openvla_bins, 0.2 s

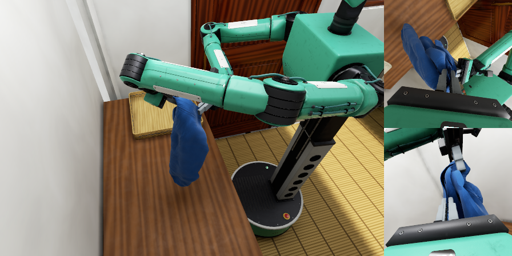R 26 -63 826, -60 55 -58, -79 -26 56, 4. L -53 -97 782, 46 27 85, 43 -90 5, 8. Base. Camera 1944, 1 -67 -75

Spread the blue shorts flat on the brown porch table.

128 128 128 128 128 128 8 128 128 128 128 128 128 10 128 128 128
